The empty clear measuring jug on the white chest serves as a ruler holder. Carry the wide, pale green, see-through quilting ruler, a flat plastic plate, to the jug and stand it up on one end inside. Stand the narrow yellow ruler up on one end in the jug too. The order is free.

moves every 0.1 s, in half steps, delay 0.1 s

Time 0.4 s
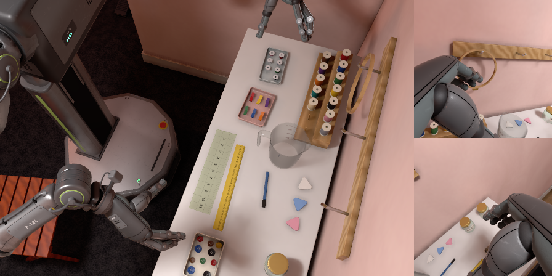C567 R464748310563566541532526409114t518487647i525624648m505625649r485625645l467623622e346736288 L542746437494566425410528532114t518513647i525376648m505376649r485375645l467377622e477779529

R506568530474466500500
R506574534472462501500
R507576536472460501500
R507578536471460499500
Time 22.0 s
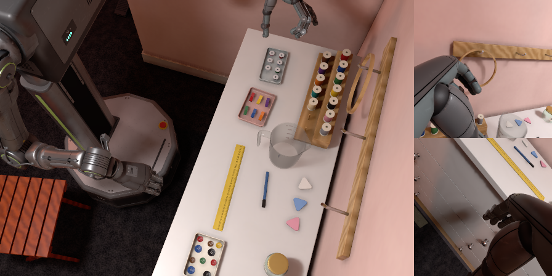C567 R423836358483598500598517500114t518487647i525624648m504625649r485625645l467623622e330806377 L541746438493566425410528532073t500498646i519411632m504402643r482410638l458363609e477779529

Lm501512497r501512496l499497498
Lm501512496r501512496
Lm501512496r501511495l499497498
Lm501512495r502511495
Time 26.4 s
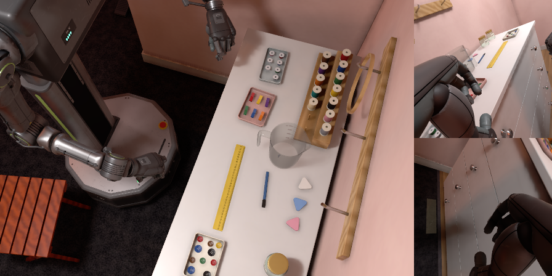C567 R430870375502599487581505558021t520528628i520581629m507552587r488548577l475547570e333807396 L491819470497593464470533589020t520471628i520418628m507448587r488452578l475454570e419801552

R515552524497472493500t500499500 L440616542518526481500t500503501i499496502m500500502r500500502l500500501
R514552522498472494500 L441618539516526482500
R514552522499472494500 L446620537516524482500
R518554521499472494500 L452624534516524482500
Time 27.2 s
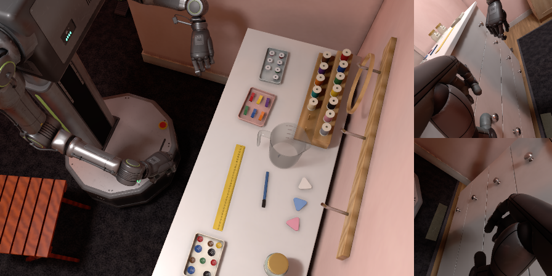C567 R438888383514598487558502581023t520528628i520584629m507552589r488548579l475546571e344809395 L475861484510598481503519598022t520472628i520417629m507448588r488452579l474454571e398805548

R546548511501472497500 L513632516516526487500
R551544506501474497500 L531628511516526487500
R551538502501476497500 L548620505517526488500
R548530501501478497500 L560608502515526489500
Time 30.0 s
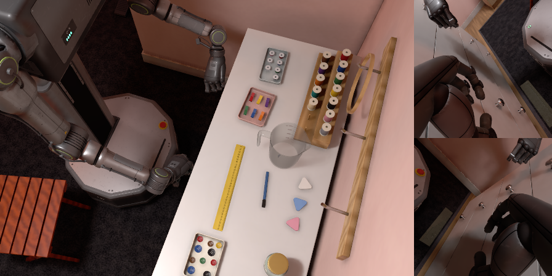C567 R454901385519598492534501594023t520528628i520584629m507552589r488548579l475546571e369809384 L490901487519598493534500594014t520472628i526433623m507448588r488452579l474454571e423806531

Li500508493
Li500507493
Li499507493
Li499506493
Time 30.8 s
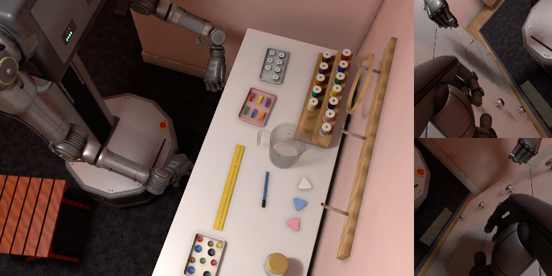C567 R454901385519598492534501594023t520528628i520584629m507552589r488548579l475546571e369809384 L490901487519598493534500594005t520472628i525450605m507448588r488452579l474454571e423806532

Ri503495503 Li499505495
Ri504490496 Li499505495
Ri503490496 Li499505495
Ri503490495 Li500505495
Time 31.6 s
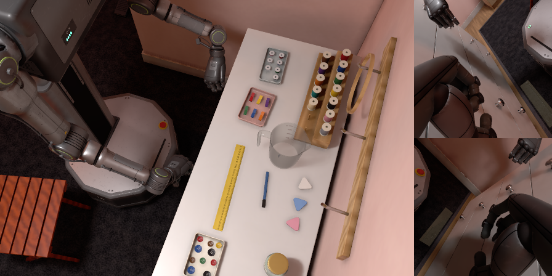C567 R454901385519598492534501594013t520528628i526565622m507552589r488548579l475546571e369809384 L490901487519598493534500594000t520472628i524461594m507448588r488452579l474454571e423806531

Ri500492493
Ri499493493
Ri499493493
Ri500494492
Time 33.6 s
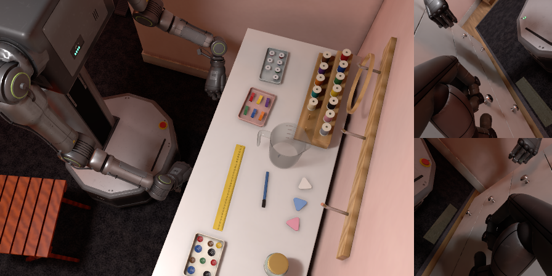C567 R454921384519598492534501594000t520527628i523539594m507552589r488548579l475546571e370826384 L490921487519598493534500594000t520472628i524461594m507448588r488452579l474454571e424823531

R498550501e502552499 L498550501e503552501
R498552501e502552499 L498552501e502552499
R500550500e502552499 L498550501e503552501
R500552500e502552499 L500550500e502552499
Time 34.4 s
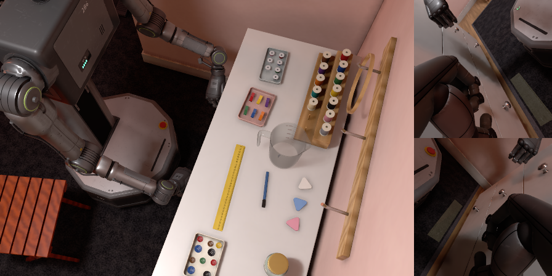C567 R454939385519598492534501594000t520527628i523539594m507552589r488548579l475546571e370844384 L490939487519598493534500594000t520472628i524461594m507448588r488452579l474454571e424841531

R500552500e504552498 L497552499e502552499
R500552500e504552498 L498552501e502552499
R500550500e502552499 L500548500e503552501
R498550501e500552500 L500548500e501552502
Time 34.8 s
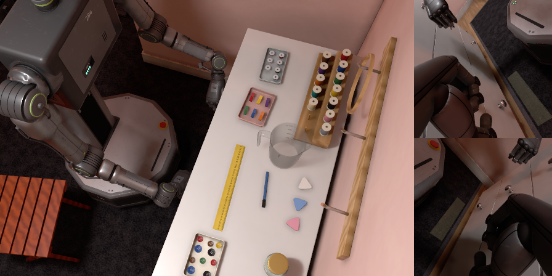C567 R454948384519598492534501594000t520527628i523539594m507552589r488548579l475546571e370853384 L490948487519598493534500594000t520472628i524461594m507448588r488452579l474454571e424850531

R498552501e502552499 L498552501e502552499
R498552501e502552499 L498552501e502552499
R500550500e502552499 L498552501e502552499
R500548500e501552497 L499548498e502552499
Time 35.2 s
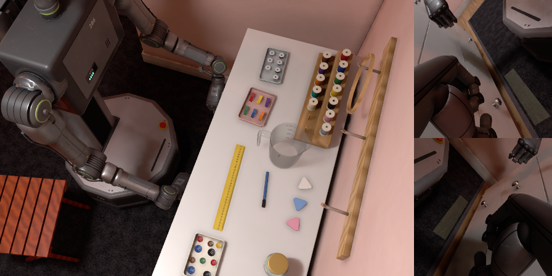C567 R454957385519598492534501594000t520527628i523539594m507552589r488548579l475546571e370862384 L490957487519598493534500594000t520472628i524461594m507448588r488452579l474454571e424859531

R500548500e501552497 L499548498e502552499
R497552499e501552497 L500550500e502552499
R497552499e501552497 L500550500e503552501
R499552498e501552497 L500552500e502552499
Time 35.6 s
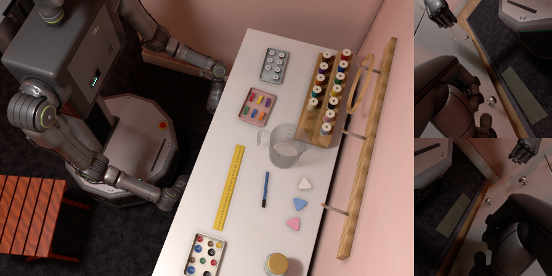C567 R454966385519598492534501594000t520527628i523539594m507552589r488548579l475546571e370870384 L490965487519598493534500594000t520472628i524461594m507448588r488452579l474454571e424868531

R500550500e502552499 L500550500e500552500
R500550500e502552499 L498550501e500552500
R500550500e502552499 L498550501e500552500
R498550501e500552500 L498550501e500552500
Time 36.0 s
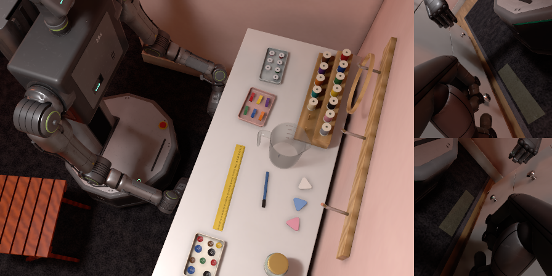C567 R454975384519598492534501594000t520527628i523539594m507552589r488548579l475546571e370879384 L490974487519598493534500594000t520472628i524461594m507448588r488452579l474454571e424877531

R498552501e502552499 L500552500e502552499
R498550501e500552500 L499550498e502552499
R500550500e502552499 L499550498e502552499
R500550500e502552499 L499550498e502552499
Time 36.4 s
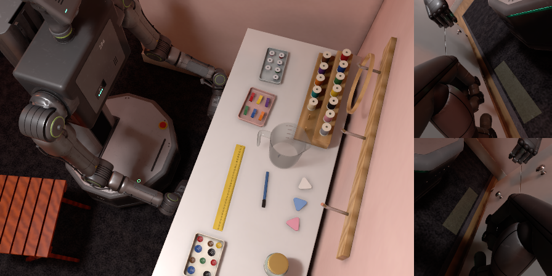C567 R454984385519598492534501594000t520527628i523539594m507552589r488548579l475546571e370888384 L490983487519598493534500594000t520472628i524461594m507448588r488452579l474454571e424885531

R500552500e502552499 L498550501e502552499
R500550500e502552499 L498548501e501552502
R500548500e500552500 L500548500e501552502
R500546500e498554501 L500546500e499552503
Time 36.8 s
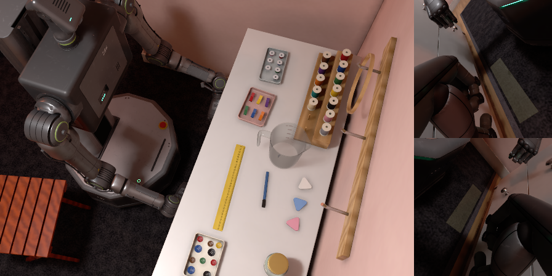C567 R454992385519598492534501594000t520527628i523539594m507552589r488548579l475546571e370897384 L490992487519598493534500594000t520472628i524461594m507448588r488452579l474454571e424894531

R498542501e496554502 L500542500e497554503
R498536501e496548502 L500534500e495548504
R498526501e498536501 L498526501e497536503
R500518500e499522498 L500518500e501522502
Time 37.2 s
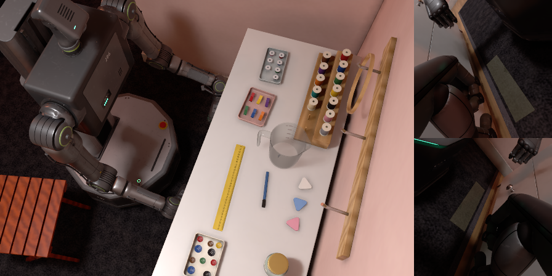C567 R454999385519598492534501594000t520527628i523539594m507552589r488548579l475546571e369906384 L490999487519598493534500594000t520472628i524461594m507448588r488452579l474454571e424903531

hold
hold
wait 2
R499502498 L497502499
R500510500e501512497 L499510498e502512499
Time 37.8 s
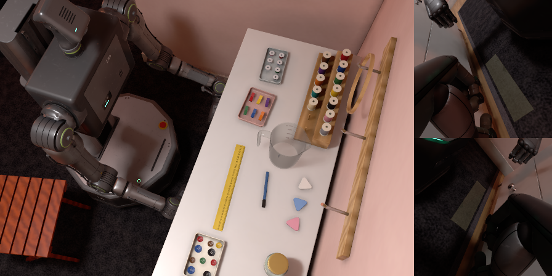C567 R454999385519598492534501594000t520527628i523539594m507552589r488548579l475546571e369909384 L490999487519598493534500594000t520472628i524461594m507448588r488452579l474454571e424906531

R500524500e502526499 L499524498e502526499
R500542500e502542499 L500542500e502542499
R500556500e506550498 L498556501e506550498
R500562500e507552495 L500562500e507552497
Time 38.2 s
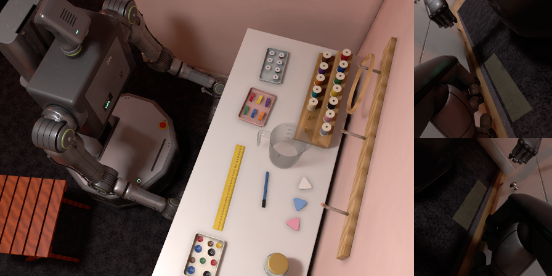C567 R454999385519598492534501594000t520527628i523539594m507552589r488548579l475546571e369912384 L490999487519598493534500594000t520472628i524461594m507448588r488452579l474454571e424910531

R500562500e507552495 L500562500e507552497
R498558501e503552497 L500556500e504552498
R497554499e501552497 L498552501e502552499
R499550498e499552498 L500550500e500552500
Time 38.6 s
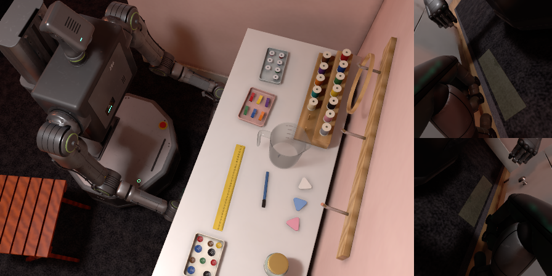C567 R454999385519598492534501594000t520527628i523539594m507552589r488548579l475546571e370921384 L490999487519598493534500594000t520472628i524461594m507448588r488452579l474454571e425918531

R500548500e499552498 L498548501e500552500
R500550500e500552500 L500550500e500552500
R498548501e500552500 L500548500e500552500
R498550501e500552500 L500550500e500552500
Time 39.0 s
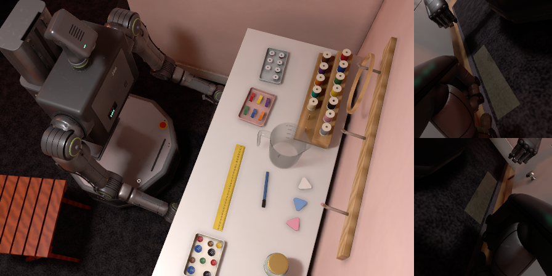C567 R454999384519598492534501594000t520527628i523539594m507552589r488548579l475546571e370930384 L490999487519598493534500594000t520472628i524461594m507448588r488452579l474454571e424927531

R500546500e498552501 L500546500e499552503
R500538500e494554502 L500538500e493554505
R500524500e494538502 L500524500e493538505
hold
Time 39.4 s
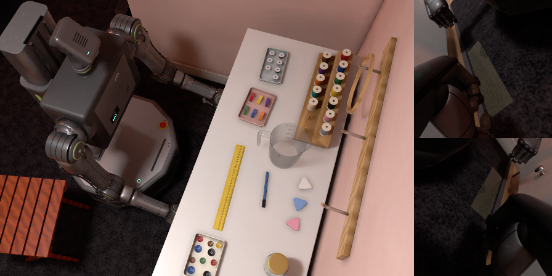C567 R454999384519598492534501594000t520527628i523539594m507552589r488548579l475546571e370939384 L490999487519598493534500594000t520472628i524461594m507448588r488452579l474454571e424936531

L500500500
hold
hold
hold
R504518505 L500520491
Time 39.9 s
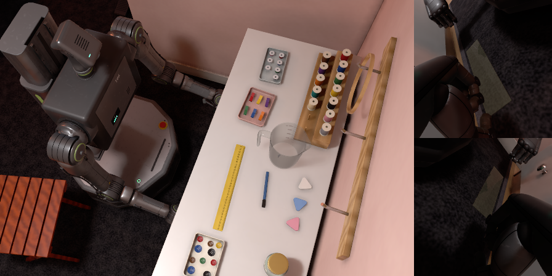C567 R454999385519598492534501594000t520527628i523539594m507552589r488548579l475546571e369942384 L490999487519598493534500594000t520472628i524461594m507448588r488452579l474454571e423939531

R509540511501498497500 L500542480
R514558518 L501562471497500499500
R517564519 L501568471
R515554515 L501558478
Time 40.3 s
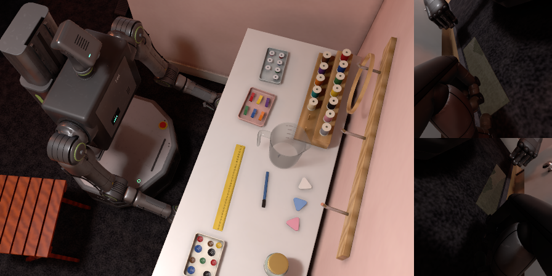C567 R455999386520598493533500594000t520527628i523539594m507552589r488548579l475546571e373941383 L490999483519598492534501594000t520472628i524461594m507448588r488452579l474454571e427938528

R509542511 L500542485
R502530506 L499528492
R501522502 L498520496
R500518500 L499518498
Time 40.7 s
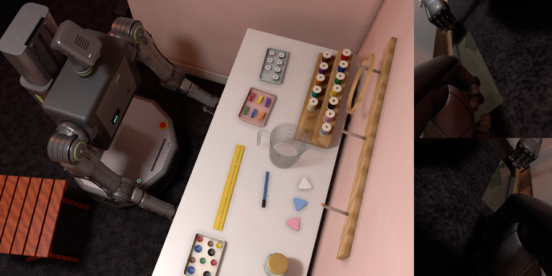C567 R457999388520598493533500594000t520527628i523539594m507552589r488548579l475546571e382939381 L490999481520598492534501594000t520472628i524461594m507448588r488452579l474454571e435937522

R500516500 L498516501
hold
hold
hold
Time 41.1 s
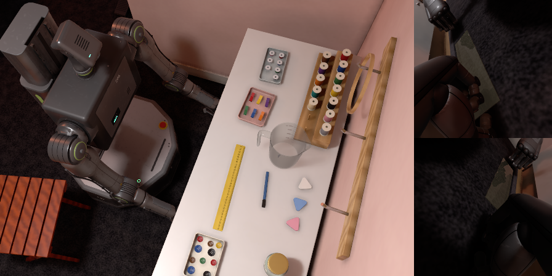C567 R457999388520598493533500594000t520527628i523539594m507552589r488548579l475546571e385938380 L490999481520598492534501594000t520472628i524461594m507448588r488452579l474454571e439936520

hold
R500504500 L500504500
R500506500 L500506500
R500506500 L500506500
R500504500
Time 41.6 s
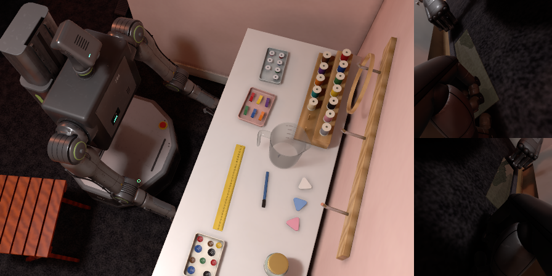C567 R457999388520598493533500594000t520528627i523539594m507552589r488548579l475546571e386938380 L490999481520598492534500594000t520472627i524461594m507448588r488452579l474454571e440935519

L499504498500500500500
hold
hold
L496502491
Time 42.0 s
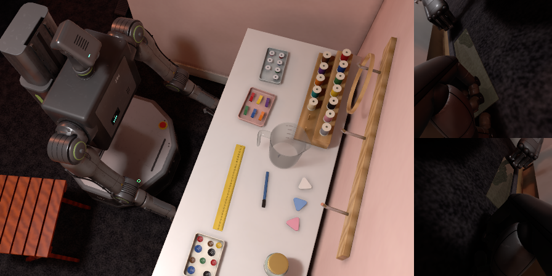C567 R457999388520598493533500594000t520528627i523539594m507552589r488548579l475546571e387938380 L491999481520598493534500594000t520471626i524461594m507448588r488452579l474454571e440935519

L492500482
L491500474
L488500468
L487502464
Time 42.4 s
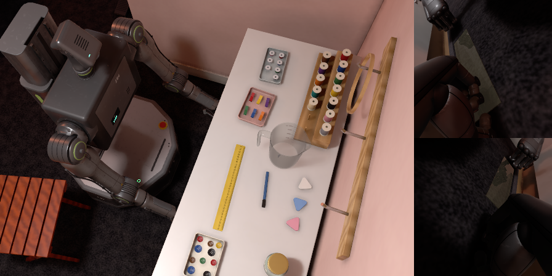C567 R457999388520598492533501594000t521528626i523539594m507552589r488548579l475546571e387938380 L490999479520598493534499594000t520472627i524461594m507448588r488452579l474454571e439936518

L485502461
L482502458
L482502458
L482502458
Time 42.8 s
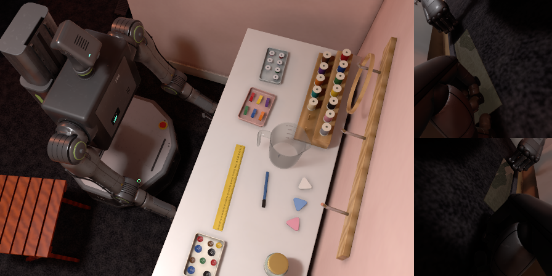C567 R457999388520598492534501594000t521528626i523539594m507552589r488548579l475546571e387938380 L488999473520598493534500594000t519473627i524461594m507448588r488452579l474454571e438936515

L482502458
L482502458
L483502461
L485502471
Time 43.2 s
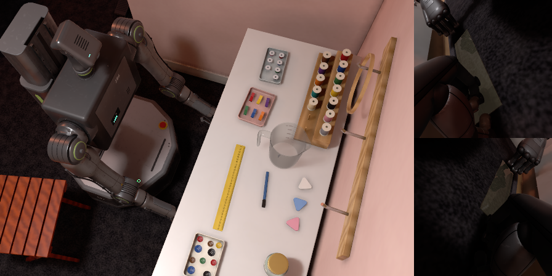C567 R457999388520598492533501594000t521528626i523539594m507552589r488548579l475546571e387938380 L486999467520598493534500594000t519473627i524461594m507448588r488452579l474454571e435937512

L490502482
hold
hold
hold
L491502484
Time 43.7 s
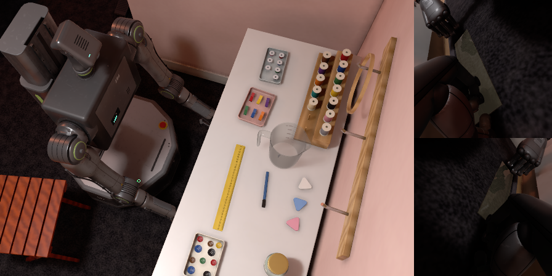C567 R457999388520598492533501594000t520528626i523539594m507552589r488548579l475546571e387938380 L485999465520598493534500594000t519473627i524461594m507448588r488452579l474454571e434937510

L485502471
R501502502 L482502460
L482502458
L481502456
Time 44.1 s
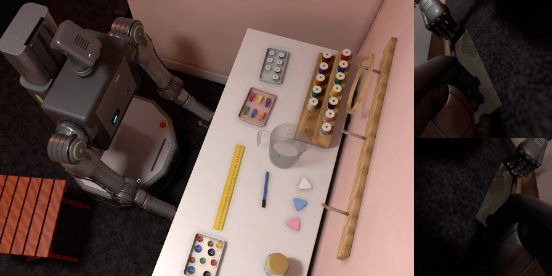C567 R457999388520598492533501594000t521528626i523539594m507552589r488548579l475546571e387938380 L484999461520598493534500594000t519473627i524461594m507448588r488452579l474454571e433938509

R501502502 L482502458
L482502458
R503502501 L481502456
L482502458
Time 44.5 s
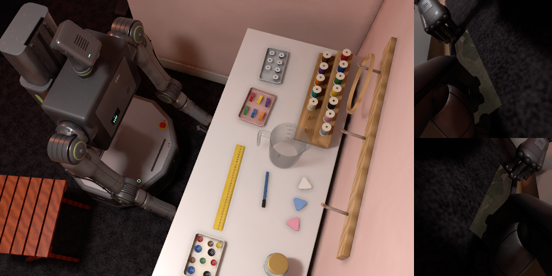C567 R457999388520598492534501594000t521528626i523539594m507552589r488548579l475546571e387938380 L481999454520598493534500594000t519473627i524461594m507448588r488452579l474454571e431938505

L481502462
L485502471
hold
hold
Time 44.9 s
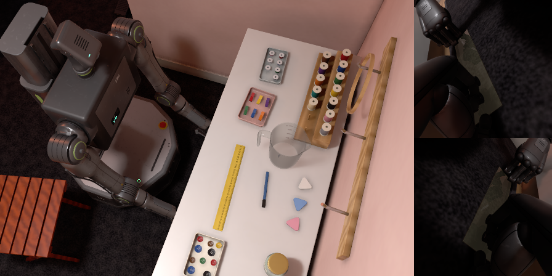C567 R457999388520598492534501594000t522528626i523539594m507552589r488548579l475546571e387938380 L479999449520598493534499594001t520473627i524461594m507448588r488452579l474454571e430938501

hold
R502502504 L493504490
R503502507 L493504488
R504504509 L491504484
R505504511 L490506482
R505504511
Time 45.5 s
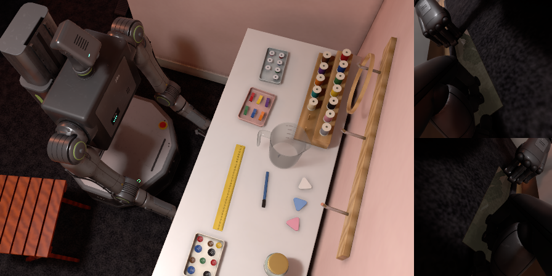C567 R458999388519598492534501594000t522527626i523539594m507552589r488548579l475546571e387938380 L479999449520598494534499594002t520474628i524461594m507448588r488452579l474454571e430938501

L489506485
hold
hold
R502504510
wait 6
R502502510 L489502485
R502500510 L489500485
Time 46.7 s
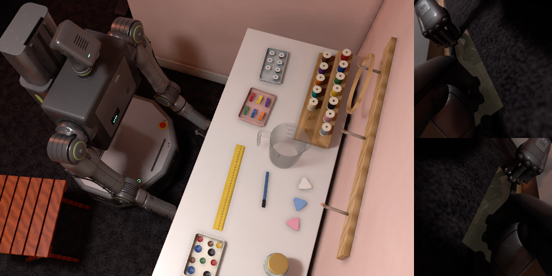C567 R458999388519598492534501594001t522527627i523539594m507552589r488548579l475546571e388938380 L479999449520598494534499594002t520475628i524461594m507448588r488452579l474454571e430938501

R502496510 L489498485
R502494510 L490496487
R501492508 L492494486
R503492507 L493492488
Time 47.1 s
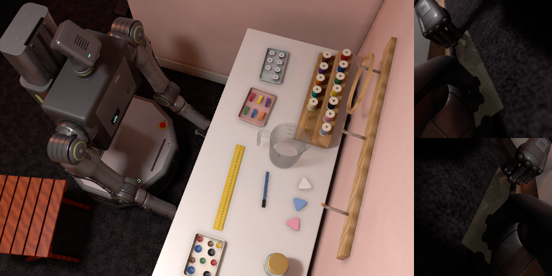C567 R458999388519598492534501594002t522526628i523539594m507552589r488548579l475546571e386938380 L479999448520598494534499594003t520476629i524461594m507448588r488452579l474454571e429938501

R503490507 L493490488
R503488507 L496488491
R501486508 L496488491
R501488508 L496488491
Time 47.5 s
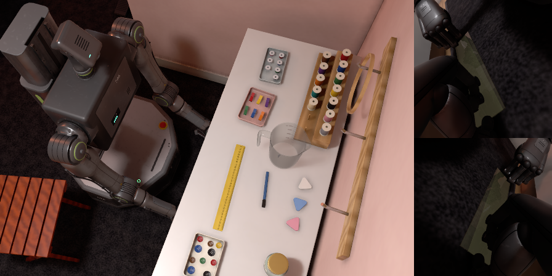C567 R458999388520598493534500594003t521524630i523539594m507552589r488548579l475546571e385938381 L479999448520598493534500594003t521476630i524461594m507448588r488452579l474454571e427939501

R501488508 L496488491
R503488507 L497486493
R501488508 L499486492
R501488508 L499486492
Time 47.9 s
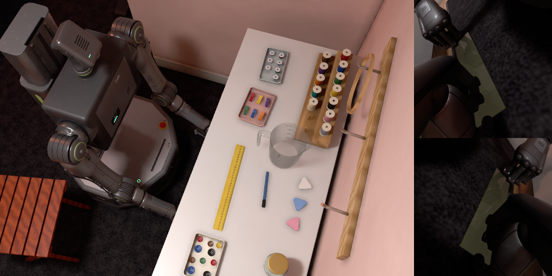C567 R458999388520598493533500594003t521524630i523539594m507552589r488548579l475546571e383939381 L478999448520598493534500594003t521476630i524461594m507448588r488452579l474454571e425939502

R501490508
hold
hold
hold
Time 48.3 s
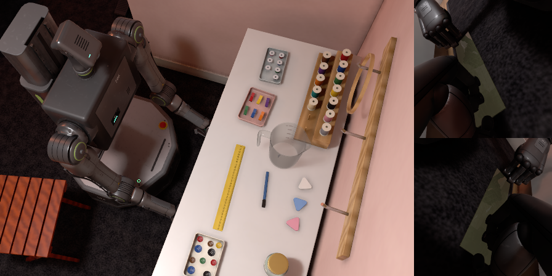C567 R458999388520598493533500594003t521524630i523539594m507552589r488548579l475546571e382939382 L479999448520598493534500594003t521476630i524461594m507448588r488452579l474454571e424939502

R500494509 L492494492
R496490511 L489490494
R490484513 L483484496
R484480513 L481478497
R480476515 L477476497
